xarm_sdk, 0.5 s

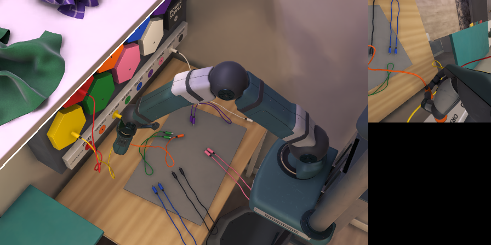R 639 174 301, 48 -47 -74, -4 83 -55, 2, tips 18 34 107, 19 57 109, 6 45 63. Base. Camera 95 681 1493, 27 -48 -83, -86 -51 1
arm.set_servo_cartesian([638.7, 173.6, 301.5, -143.4, 22.3, -161.3])
arm.set_gripper_position(18)
arm.move_thumb(18.2, 33.9, 107.0)
arm.move_index(18.7, 56.6, 108.5)
arm.move_middle(6.3, 45.2, 62.8)
base.move(0.0, 0.0, 0.0)

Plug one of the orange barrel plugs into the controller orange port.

arm.set_servo_cartesian([695.9, 173.3, 297.7, -143.5, 22.8, -163.0])
arm.set_gripper_position(0)
arm.move_thumb(20.2, 55.8, 94.0)
arm.move_index(22.4, 38.0, 95.8)
arm.move_middle(6.3, 45.2, 63.3)
base.move(0.1, 0.0, 0.0)
